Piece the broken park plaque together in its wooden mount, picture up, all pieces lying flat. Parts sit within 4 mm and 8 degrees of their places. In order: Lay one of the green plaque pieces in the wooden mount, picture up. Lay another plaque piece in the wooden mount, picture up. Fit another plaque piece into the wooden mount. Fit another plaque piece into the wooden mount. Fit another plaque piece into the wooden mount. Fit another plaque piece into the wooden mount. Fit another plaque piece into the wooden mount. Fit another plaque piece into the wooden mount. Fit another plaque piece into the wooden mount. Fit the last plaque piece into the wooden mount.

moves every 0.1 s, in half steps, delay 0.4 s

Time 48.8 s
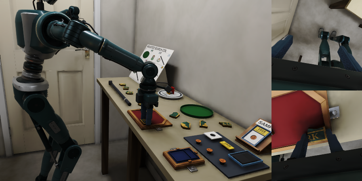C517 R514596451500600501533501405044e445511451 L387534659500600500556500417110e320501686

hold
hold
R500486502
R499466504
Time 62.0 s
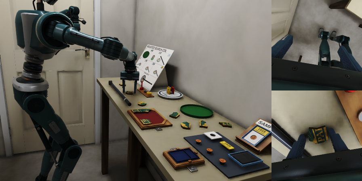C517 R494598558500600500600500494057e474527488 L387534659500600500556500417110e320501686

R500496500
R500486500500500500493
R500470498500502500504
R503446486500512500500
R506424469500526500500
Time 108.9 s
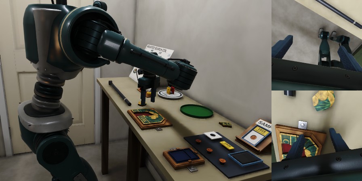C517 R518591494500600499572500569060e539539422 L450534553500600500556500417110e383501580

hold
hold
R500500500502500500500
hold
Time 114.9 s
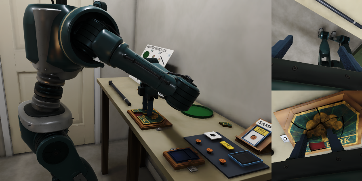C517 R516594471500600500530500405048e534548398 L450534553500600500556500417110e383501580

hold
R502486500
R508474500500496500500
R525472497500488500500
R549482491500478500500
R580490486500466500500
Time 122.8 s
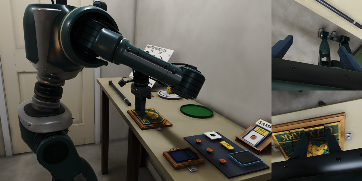C517 R507594470501600501462500593040e539540401 L450534553500600500556500417110e383501580

hold
hold
R500488500
R500474502500504500500
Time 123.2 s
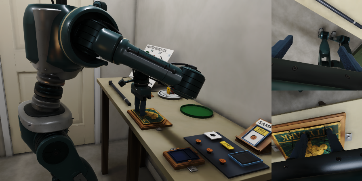C517 R507594470501600501462500593046e539540401 L450534553500600500556500417110e383501580

R497450505500516500500
R493430513500530500540
R488416518500550500540
R485410525500566502540e514460550
R482408529502582502540e518436553
R482412531500588502540e518422551
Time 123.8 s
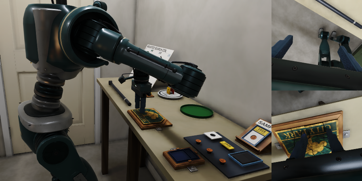C517 R507589470501600501466500594046e539538402 L450534553500600500556500417110e383501580

R482430527500582502535e512424543
R485450524500568502500e505438534
R489474516500548500500e502466523
R494490511500530500500e499488516
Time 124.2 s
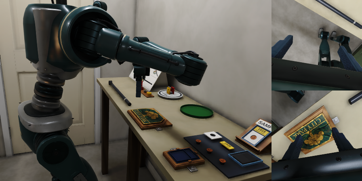C517 R504571475501600500510500599075e542529411 L450534553500600500556500417110e383501580

R497500505
hold
hold
hold
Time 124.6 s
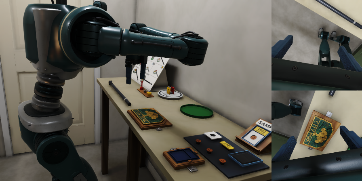C517 R501560479500600500553500584106e544517419 L450534553500600500556500417110e383501580

hold
hold
hold
hold
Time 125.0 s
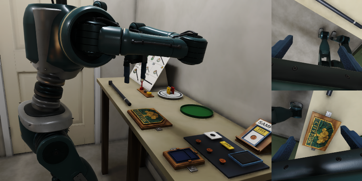C517 R501559480500600500561500579110e544517420 L450534553500600500556500417110e383501580

hold
hold
hold
hold
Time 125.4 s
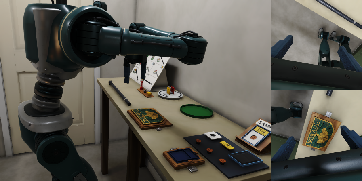C517 R501560480500600500561500580110e544517420 L450534553500600500556500417110e383501580

hold
hold
hold
hold
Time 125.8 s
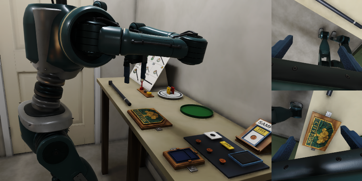C517 R501560480500600500561500580110e544517420 L450534553500600500556500417110e383501580

done
